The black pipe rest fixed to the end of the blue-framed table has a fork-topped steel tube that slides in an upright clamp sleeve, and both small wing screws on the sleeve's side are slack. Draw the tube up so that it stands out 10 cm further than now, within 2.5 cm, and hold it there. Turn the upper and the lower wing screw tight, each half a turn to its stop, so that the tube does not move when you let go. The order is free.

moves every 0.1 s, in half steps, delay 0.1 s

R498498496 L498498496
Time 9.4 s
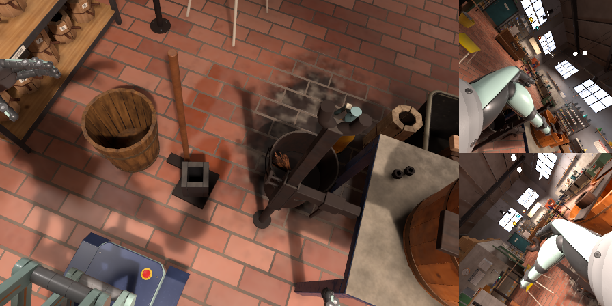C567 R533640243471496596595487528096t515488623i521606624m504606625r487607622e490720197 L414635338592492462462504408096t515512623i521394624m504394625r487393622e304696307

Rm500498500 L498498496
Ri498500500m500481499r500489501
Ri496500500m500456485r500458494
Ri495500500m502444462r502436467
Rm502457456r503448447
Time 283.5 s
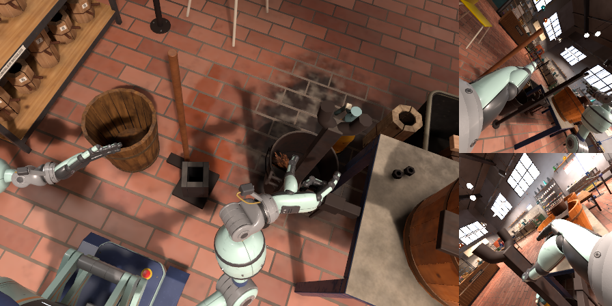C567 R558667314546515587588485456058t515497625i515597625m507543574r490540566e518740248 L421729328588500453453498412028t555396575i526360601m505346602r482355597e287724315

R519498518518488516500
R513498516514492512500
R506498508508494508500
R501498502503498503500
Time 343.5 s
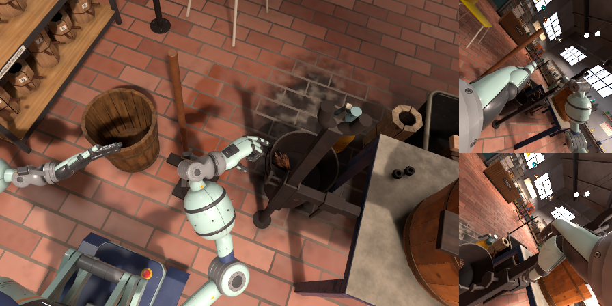C567 R531714340566575507556445561058t515497624i515596625m506544574r490540566e512737257 L421729328588500453453498412028t555396575i526360601m505346602r482355597e287724315

R506440473534502514500
R506442473536504513500
R506444473536504513500
R506444473533502512500
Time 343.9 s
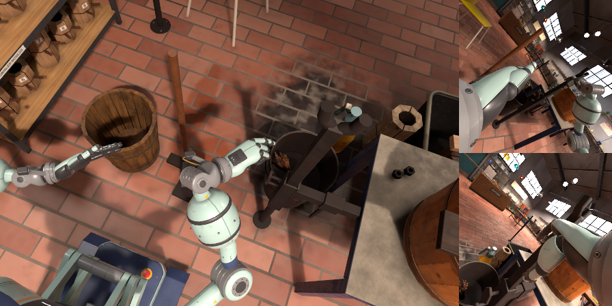C567 R532702336558577525564437545058t515497624i515596625m506544574r490540566e514735255 L421729328588500453453498412028t555396575i526360601m505346602r482355597e287724315

R508446473533502512500
R509448475536504513500
R511450474536504513500
R511452474534502514500
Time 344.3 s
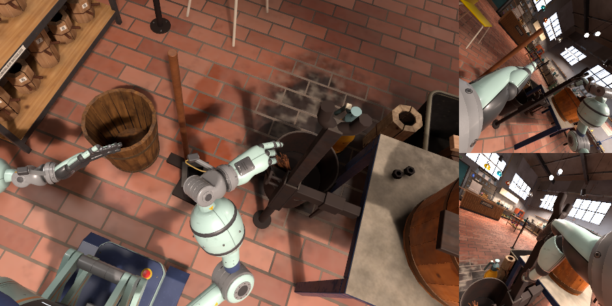C567 R534691332551574543570435528058t515497624i515596625m506544574r490540566e515734254 L421729328588500453453498412028t555396575i526360601m505346602r482355597e287724315

R512454473534502514500e504500494
R513456475534504514500e501504497
R515456474534506514500e497506503
R516460476534504514500e497508503
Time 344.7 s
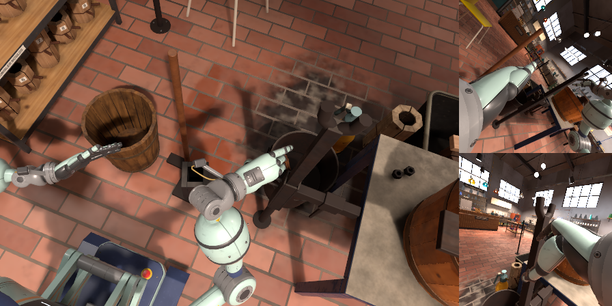C567 R536681327545566560578438511058t515497624i515596625m506544574r490540566e516734253 L422729328588500453453498412028t555396575i526360601m505346602r482355597e287723315

R518462477534504514500
R520464476534504514500
R519470479534504514500
R522472480534504514500
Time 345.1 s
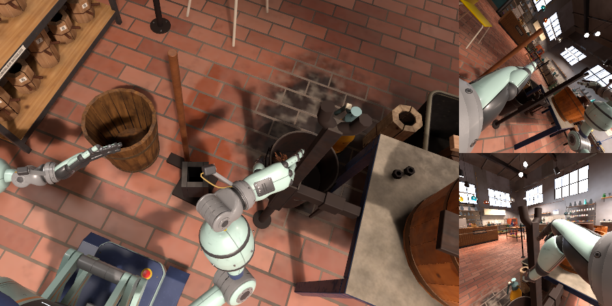C567 R540673323540554574584446495058t515497624i515596625m506544574r490540566e516734253 L421729328588500453453498412028t555396575i526360601m505346602r482355597e287723315

R524474481533506516500
R527476482533506516500
R528480484533506516500
R531486485533506516500
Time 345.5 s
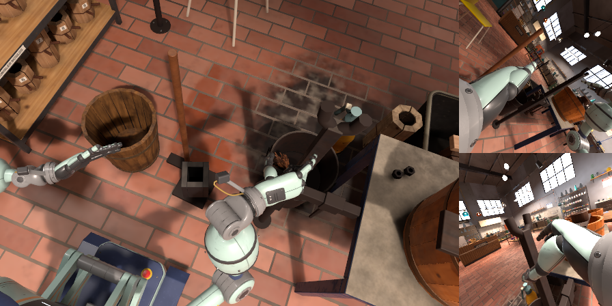C567 R545668320536540584589459481058t515497624i515596625m506544574r490540566e515736253 L421729328588500453453498412028t555396575i526360601m505346602r482355597e287723315

R531490487534506518500
R533494490532506519500
R536498493532506519500
R537502495531508517500
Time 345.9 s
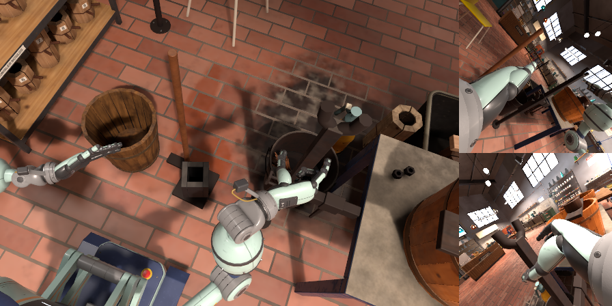C567 R552666318535525590593478470058t515497624i515596625m506544574r490540566e514738255 L421729328588500453453498412028t555396575i526360601m505346602r482355597e287723315

R536508498528508519500e491518508
R530510500524506516500
R526510500518506512500
R518508501513504510500
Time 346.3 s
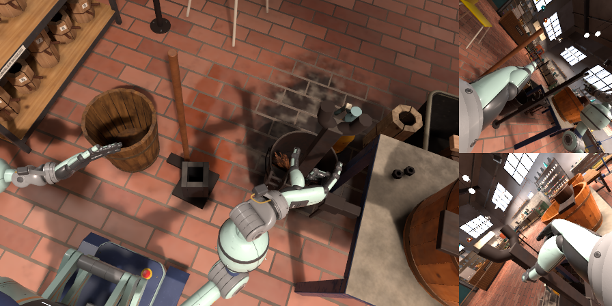C567 R560667319536511592593495464058t515497624i515596625m506544574r490540566e512741256 L421729328588500453453498412028t555396575i526360601m505346602r482355597e287724315

R509504501507502506500
hold
hold
hold
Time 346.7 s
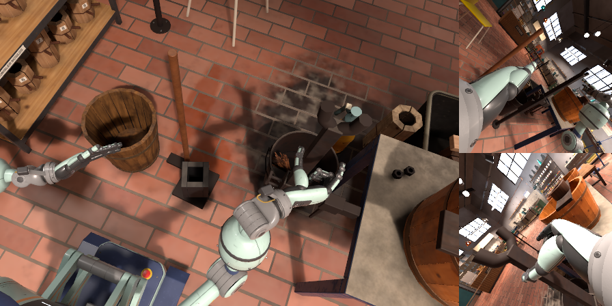C567 R562668319537509592593500463058t515497624i515596625m506544574r490540566e512742257 L421729328588500453453498412028t555396575i526360601m505346602r482355597e287724315

Rt500499500i501501500m500500504r500500501
Rt500496500i503505500m499503521r500498513
Rt500493499i505508499m498525542r499507537
Rt500492499i505507499m498548545r497544553
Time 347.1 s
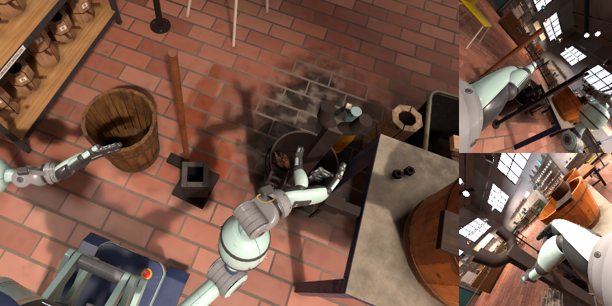C567 R562668319537509592593500463062t515495624i517600625m506544587r490538573e512742257 L421729328588500453453498412028t555396575i526360601m505346602r482355597e287724315

R498498496m499558529r498561542
Rm500535511r499553519
Rm500519501r500531501
Ri500501500m500508500r500514498
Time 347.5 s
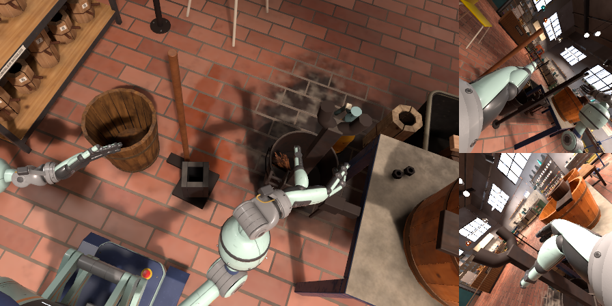C567 R561668319537509592593500463096t515488623i521605624m504600626r488597623e512742257 L421729328588500453453498412028t555396575i526360601m505346602r482355597e287724315

Rm500506499
R500498500t500506501i500498500m500499499r500500499
R506496515t500509501i500496501m500496499r500496500
R514496533i500495501m500495500r500495500
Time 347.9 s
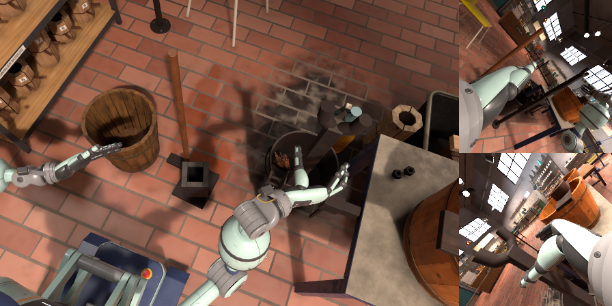C567 R562668320537509592593500463096t515491624i521602625m504604625r488605622e512742257 L421729328588500453453498412028t555396575i526360601m505346602r482355597e287724315

R518496549t500506500m500494500r500495500
R522496552t500506500m500494500r500495500
R522496552t500506500i501504498m500495500r500495500
R520494548t500507500m500494500r500495500
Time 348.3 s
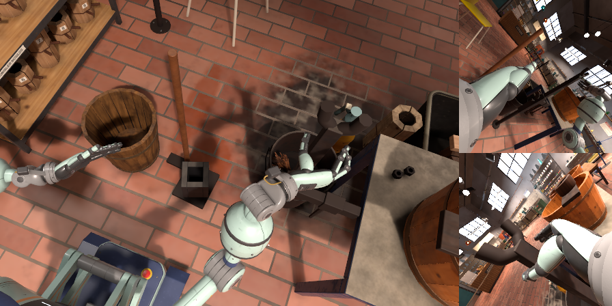C567 R566667330537509592593500463081t515500624i520595627m504597625r488599622e509738260 L421729328588500453453498412028t555396575i526360601m505346602r482355597e287724315

R518494542t500507500m500494500r500495500
R514494533t500507500i500509497m500495500r500495500
R509496527t500506500m500495500r500495500
R507496517t500505500m500495500r500495500
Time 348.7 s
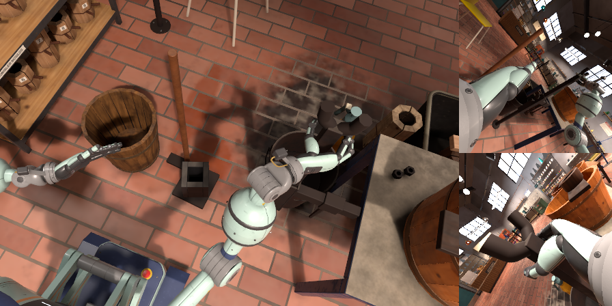C567 R570666339537509592593500463071t515508624i521597627m504591625r488593622e507733264 L421729328588500453453498412028t555396575i526360601m505346602r482355597e287723315

R504496509t500505500m500495500r500495500
R502496504m500495500r500495500
Rt500503500m500495500r500495500
R499496498t500503500m500495500r500495500
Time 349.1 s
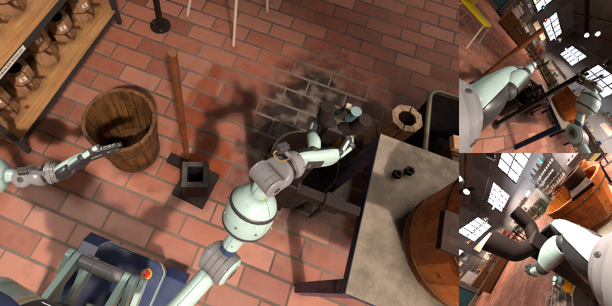C567 R571665341537509592593500463064t515513624i521599626m504585625r488586622e506730265 L421729328588500453453498412028t555396575i526360601m505346602r482355597e287724315

R499496498m500495500r500495500
R500496500t500503500m500495500r500495500
R500496500m500495500r500495500
R499496498t500502500m500495500r500495500
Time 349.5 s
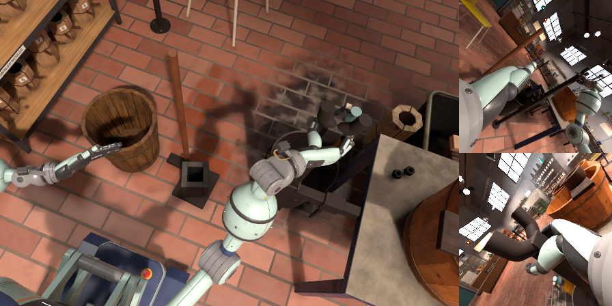C567 R571665342537509592593500463058t515516624i521599626m504579625r488580622e506730265 L421729328588500453453498412028t555396575i526360601m505346602r482355597e287724315

R498496496t500502500m500495500r500495500
R498496496t500502500m500495500r500495500
R499494498t500503500m500495500r500495500
Rm500496500r499495500
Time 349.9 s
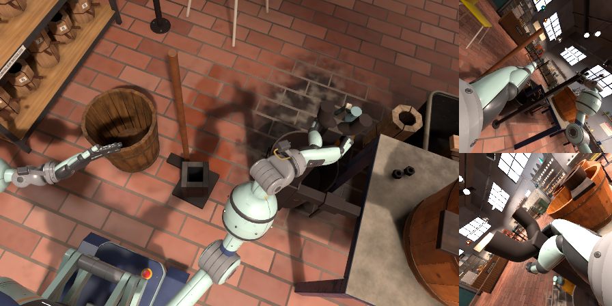C567 R571664342537509592593500463052t515518624i521599626m504572625r488574622e506729265 L421729328588500453453498412028t555396575i526360601m505346602r482355597e287724315

R498496496t500503500m500496500r499495500
Rm500496500r500495500
R498496496t500503500m500496500r500501500
Rm500496500r500501500
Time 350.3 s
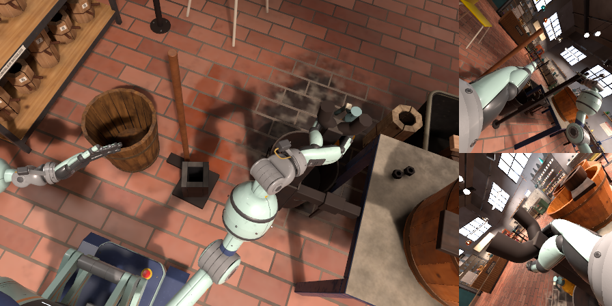C567 R571664342537509592593500463047t515521624i521599626m504567625r487570622e506729265 L422729328588500453453498412028t555396575i526360601m505346602r482355597e287724315

R497496497t500503500m500496500
Rt500503500m500496500
Rm500495500
Rt500503500m500495500
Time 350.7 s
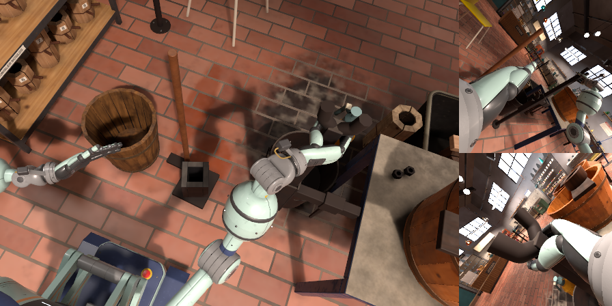C567 R571664342537509592593500463042t515524624i521600626m504563625r487572622e505728265 L422729328588500453453498412028t555396575i526360601m505346602r482355597e287724315

Rm500501500
Rt500503500
hold
Rt500503500
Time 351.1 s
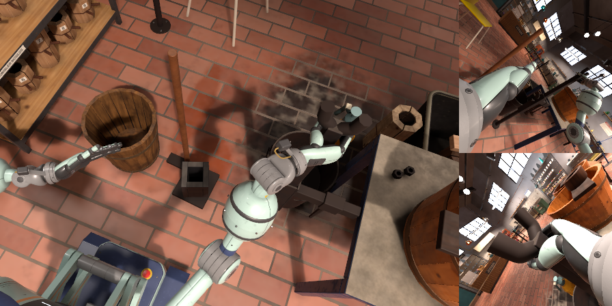C567 R571664342537509592593500463039t515527624i521600626m504563625r487572622e505728265 L421729328588500453453498412028t555396575i526360601m505346602r482355597e287724315

hold
Rt499503500
R498500496t499484500i500479499m500515500r501507500
R498504496t499479500i500481500r501512499e502502499
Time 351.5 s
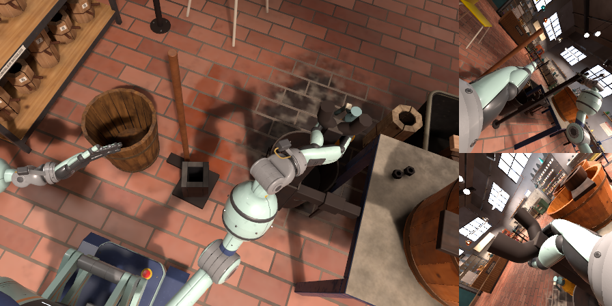C567 R571664342537509592593500463037t515529624i521599626m504564625r487572622e505728265 L421729328588500453453498412028t555396575i526360601m505346602r482355597e287724315

R498506496t500482500i500484499m500514500r500510499
R498508496t500494500r500504500
R498508496t500501500r500499500
R498506496
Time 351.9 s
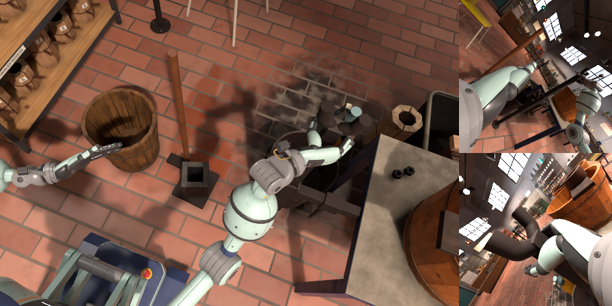C567 R571665342537509592593500463054t515511625i521581626m504580626r488582621e506729265 L421729328588500453453498412028t555396575i526360601m505346602r482355597e287724315

Rt500502500r500499500
hold
hold
Rt500503500i500497500m500496500r500497500
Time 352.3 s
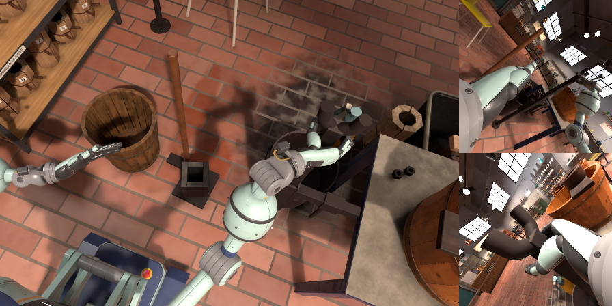C567 R571666342537509592593500463052t515513625i521581626m504580626r488581622e506730264 L421729328588500453453498412028t555396575i526360601m505346602r482355597e287724315

Rt500505500i500495500m500495500r500495500
Ri500494500m500495500
Rt500505500i500494500m500495500r500495500
Rt500504500i500493500m500495500r500495500
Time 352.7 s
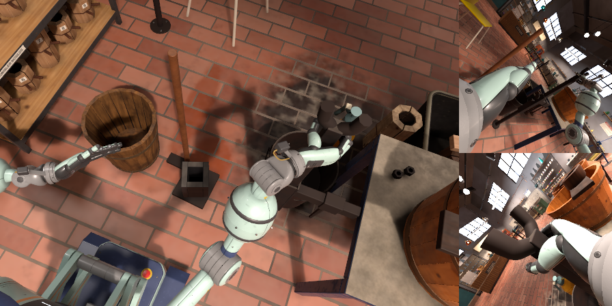C567 R571666342537509592593500463043t515517625i521575626m504575626r488576622e506730264 L421729328588500453453498412028t555396575i526360601m505346602r482355597e287724315

Rt500504500i500493500m500495500r500495500
Rt500505500i500493500m500494500r500495500
Rt500505500i500492500m500495500r499500500
Rt500505500i500497500m500494500r500501500
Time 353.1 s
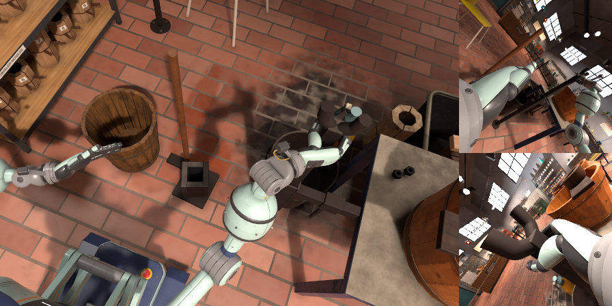C567 R571666342537509592593500463030t515522625i521568626m504568626r488572622e506730264 L422729328588500453453498412028t555396575i526360601m505346602r482355597e287724315

Rt500505500i500498499m500494500r500501500
Rt500505500m500494500
Rt500506500m500494500
Rt500505500m500500499
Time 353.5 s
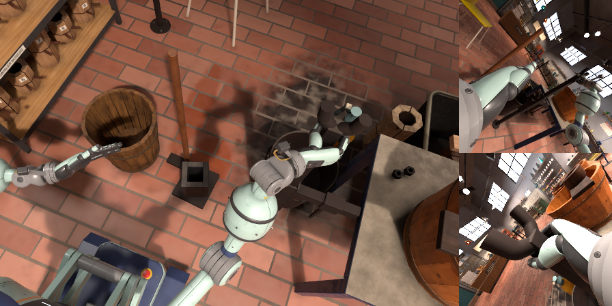C567 R571666342537509592593500463021t515528625i521567626m504562626r488573622e506730264 L422729328588500453453498412028t555396575i526360601m505346602r482355597e287724315

Rt500506498i500495499m500498499r500499500
Rt502519493i500487496m500494497r500497499
Rt503531486i499479493m500489495r500495499
Rt504534484i499478492m500488495r500494499
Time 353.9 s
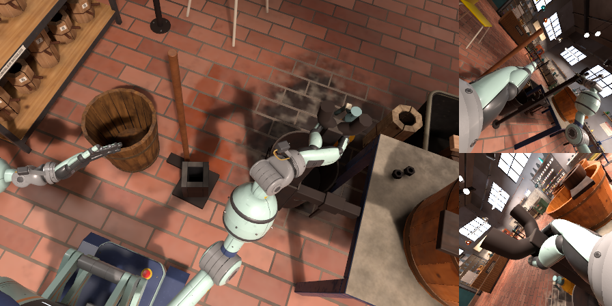C567 R571666343537509592593500463016t516532624i521565625m504560625r488571621e506730264 L422729328588500453453498412028t555396575i526360601m505346602r482355597e287724315

R498494494
R499492494t503531486r500495499
R499490492t503530486
R498488490r500496499
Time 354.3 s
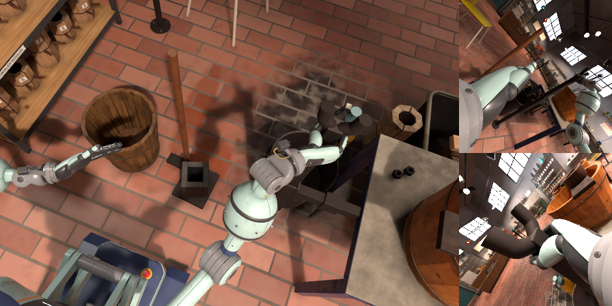C567 R571666343537509592593500463011t515535623i521563624m504558624r487568621e506730265 L422729328588500453453498412028t555396575i526360601m505346602r482355597e287724315

R498484490
hold
hold
hold
